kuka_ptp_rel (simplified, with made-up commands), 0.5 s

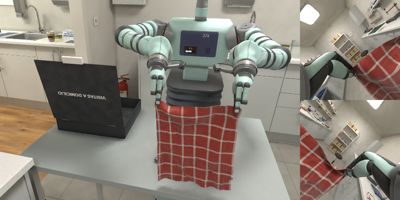R joints 90 39 -74 67 53 -57 85, 731 -101 314, 47 7 -88, 88 -1 47, 0, tips 12 35 105, 14 47 106, 6 37 54. L joints 79 34 -50 65 46 -63 70, 737 113 315, 47 -7 -88, -88 1 -47, 0, tips 13 -33 105, 14 -45 106, 6 -37 54. Torso joints 312. Base. Camera 1310 -8 598, -89 -18 -43, -20 98 1

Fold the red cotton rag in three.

R: PTP_REL {A1 -1.43, A2 -1.38, A3 -0.19, A4 -2.11, A5 -2.16, A6 2.03, A7 -0.12}
R: GRIP(0.1)
L: PTP_REL {A1 -1.28, A2 -0.73, A3 -0.41, A4 -1.07, A5 -2.00, A6 2.12, A7 0.01}
